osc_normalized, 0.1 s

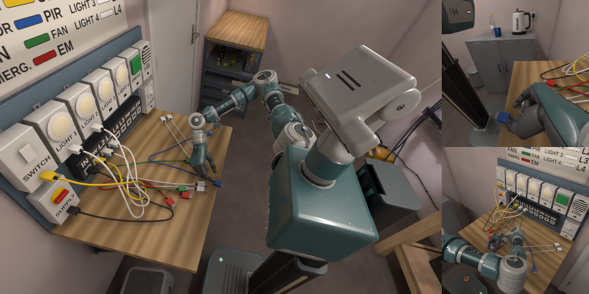R 286 -208 52, -62 12 -78, 22 98 -2, 15, tips 16 26 124, 15 68 125, 6 43 74, -10 40 66, -21 39 60. Base. Camera 253 312 738, 3 -71 -71, -97 -19 15

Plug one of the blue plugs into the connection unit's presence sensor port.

[-0.016, 0.004, -0.018, 0.004, -0.004, -0.002, 0.71, 0.000, 0.000, 0.000, 0.000, 0.000, 0.000, 0.000, 0.000, 0.000, 0.000, 0.000, 0.000, 0.000, 0.000, 0.000, 0.000, 0.000, 0.000]
